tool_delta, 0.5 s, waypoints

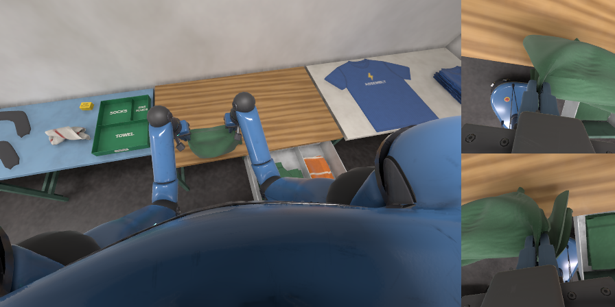R 11 649 430, -17 97 17, 97 13 19, 8. L -198 650 386, 13 96 23, 96 -18 20, 7. Base. Camera 1083, 1 91 42, 100 -1 0

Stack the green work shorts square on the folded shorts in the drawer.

R493505494500501500496 L493505494501501500499 B434427498
